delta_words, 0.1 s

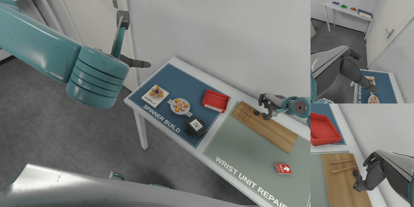R 476 590 352, 0 100 0, 12 0 99, 23, tips 16 21 107, 17 73 108, 6 44 74. L -75 290 324, 48 59 65, 87 -29 -39, 96, tips 15 12 123, 21 -106 124, 4 -106 125. Base. Camera 626, 0 83 55, 100 0 0

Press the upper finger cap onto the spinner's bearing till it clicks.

R right 7 down 11 tipaway 0 open 1t500500500i500500500m500500500 L right 0 B500500500
